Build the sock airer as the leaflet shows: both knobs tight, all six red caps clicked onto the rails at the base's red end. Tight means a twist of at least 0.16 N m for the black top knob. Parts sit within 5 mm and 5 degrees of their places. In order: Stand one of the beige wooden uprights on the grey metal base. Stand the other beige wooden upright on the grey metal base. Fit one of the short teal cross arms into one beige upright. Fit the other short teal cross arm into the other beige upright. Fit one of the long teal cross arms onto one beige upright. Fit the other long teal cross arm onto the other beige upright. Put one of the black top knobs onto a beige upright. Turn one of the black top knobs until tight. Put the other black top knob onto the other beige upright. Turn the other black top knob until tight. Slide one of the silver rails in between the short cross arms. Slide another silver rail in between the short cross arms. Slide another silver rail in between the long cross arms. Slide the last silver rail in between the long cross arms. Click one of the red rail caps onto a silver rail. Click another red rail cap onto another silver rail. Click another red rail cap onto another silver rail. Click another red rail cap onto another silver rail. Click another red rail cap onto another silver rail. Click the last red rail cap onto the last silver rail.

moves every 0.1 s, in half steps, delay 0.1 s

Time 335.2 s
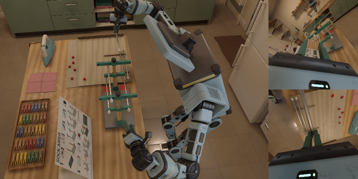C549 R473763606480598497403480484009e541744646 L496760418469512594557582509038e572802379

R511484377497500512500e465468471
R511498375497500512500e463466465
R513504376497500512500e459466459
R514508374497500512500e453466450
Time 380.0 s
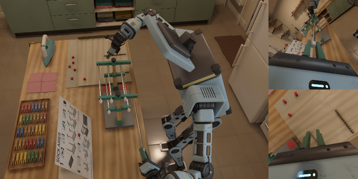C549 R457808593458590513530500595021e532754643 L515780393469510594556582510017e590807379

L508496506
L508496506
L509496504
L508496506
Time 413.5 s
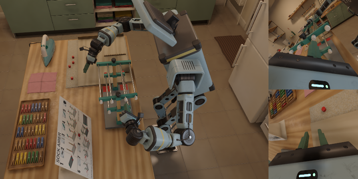C549 R413826570455578457479538590032e488781656 L493780462477505597563577511000e574806427

R431522521549496518500
R446516517537496515500
R465510510525498512500
R482508505513500506500
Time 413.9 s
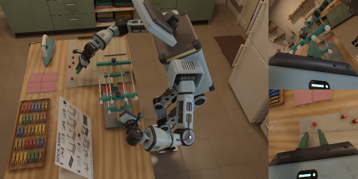C549 R399830575447582481473504596032e482776642 L493780462477505597563577511000e574806427

hold
hold
R501500498500500500500
R500500500
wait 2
R489520495
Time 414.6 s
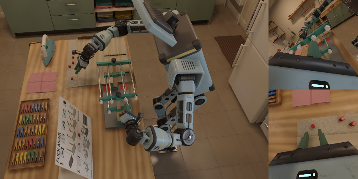C549 R398830575445582484473500596032e482776639 L493780462477505597563577511000e574806427

R476538491
R468552488
R466552489501498503500
R469548490
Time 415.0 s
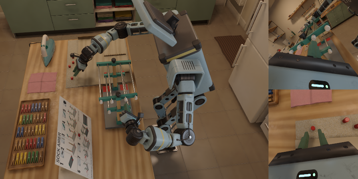C549 R394837573446582484473501596032e481779632 L493780462477505597563577511000e574806427

R477536494
R488518497
R496506498
hold
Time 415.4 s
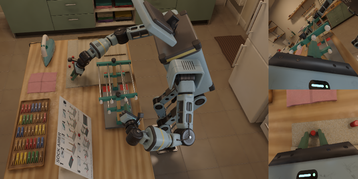C549 R389845572445582484472500596032e482783623 L493780462477505597563577511000e574806427

hold
R500500500500500500468
hold
hold
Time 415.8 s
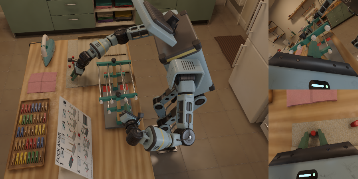C549 R389845571445582484472500596025e482783623 L493780462477505597563577511000e574806427

hold
hold
hold
R502476501498500499500
R507450499496500500500
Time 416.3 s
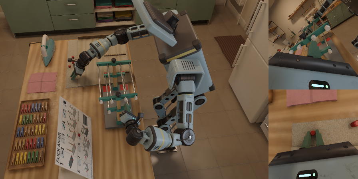C549 R389845571445582484472500596017e482783623 L493780462477505597563577511000e574806427

R526436497488496503500
R545436492478492505500e507480596
R561442491469488505500
R579448486462484507500
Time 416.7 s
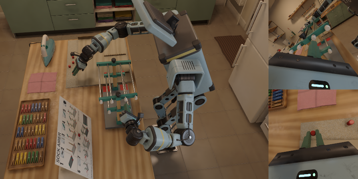C549 R395831570443578473469510594017e482779636 L493780462477505597563577511000e574806427

R591452485456482509500
R601450483451482510500
R608446481447480511500
R611444483446478512500e564528587
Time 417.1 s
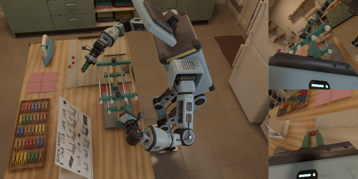C549 R415820567443559443456537582017e490782659 L493780462477505597563577511000e574806427

R612442486446478512500e566528577
R612440486446478512500e566536561
R614440487446480512500e568544549
R613440488446480512500
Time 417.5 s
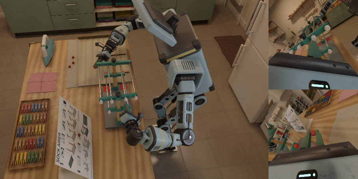C549 R439807565450527418441559555017e504789675 L493780462477505597563577511000e574806427

R615440489446478512500
R614440491446478512500
R613440493446480512500
R605442496448482511500
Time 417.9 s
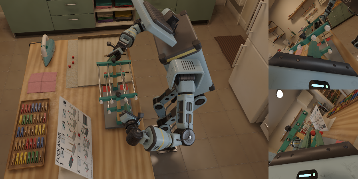C549 R464794563463488408430568520017e518800682 L493780462477505597563577511000e574806427

R594448497453484511500e537540495
R573462499465486510500e526532492
R549474498475490506500e517522492
R524486500e506508496
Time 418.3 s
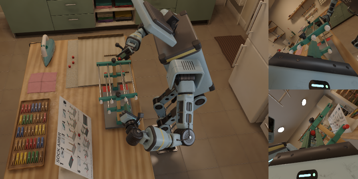C549 R481784563474459412424565492017e527808681 L493780462477505597563577511000e574806427

hold
R500502500
hold
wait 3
R489488486498500499500 L499500513
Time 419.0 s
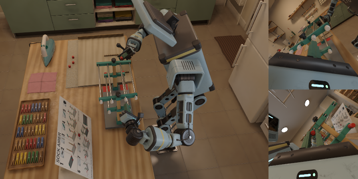C549 R483783563475456413424564489017e528809681 L493780462477505597563577511000e574806427

R481478474 L495498524
R483480470 L495500526
R490486473 L497498521
R497494483 L498500519
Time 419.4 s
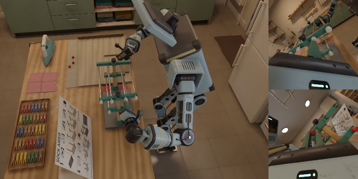C549 R481780558475456414424564489017e524812677 L492779466477506597563577511000e574807427

R498498495 L497500516
L498500510
hold
hold
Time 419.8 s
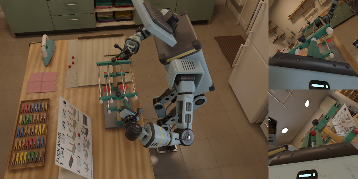C549 R480779556475456414424564489017e523813674 L491779469477505597563577511000e573808428

hold
R501500498
R501500494
R502500490
R501500489
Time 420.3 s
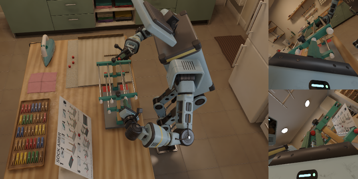C549 R480779555475456414424564489017e523814674 L491779469477505597563577511000e573808428

R501500489
R502500490
R502500490
R502500490
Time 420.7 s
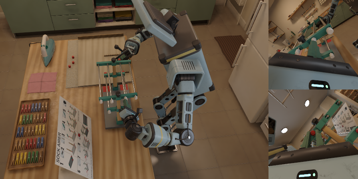C549 R480779553475456414424564489017e523816672 L491779469477505597563577511000e573808428

R500500491
R501500489
R502500490500500500500
R499500502 L499500502
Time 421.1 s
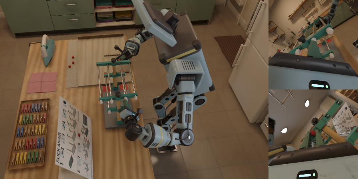C549 R480779552475455414424564489017e522817670 L491779468477505597563577511000e573807428

R501500503
L499500502
hold
hold
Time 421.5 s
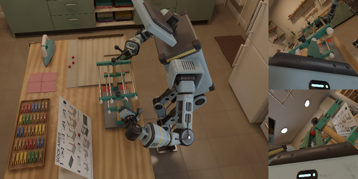C549 R480779552475456414424564489017e523817670 L491779469477505597563577511000e573807428

hold
R500500500500500500515 L501500483
R500502504 L495500467
R507512523 L468500463
R506524545503502499500 L440502472
